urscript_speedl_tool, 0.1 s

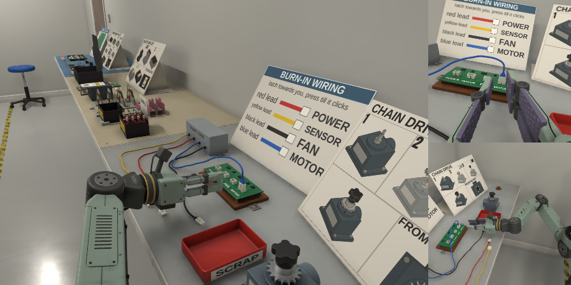R -5 371 651, 83 17 53, 55 -15 -82, 23. Camera 1296, 0 39 92, 100 0 0

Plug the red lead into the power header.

speedl(in_tool([-0.002, -0.051, -0.150, 0.69, -0.65, -1.05]), a=5)
rq_move(207)
